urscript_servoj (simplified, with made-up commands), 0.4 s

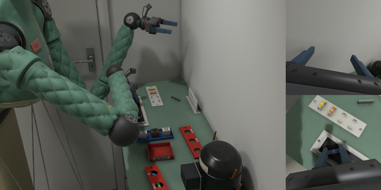R joints 60 17 -96 119 -149 76 48, 526 197 35, 36 34 -87, 82 -56 12, 33. L joints 18 -7 19 134 31 -76 155, 728 298 374, 96 -28 -11, -28 -96 3, 110. Torso joints 809. Camera 679 -1462 986, -6 87 -49, 100 4 -5
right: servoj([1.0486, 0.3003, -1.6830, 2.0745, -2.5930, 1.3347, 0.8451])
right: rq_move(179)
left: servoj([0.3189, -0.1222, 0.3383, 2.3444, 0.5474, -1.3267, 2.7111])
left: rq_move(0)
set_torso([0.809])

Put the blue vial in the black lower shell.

right: servoj([1.0261, 0.3343, -1.6453, 2.0628, -2.5117, 1.2435, 0.8234])
right: rq_move(193)
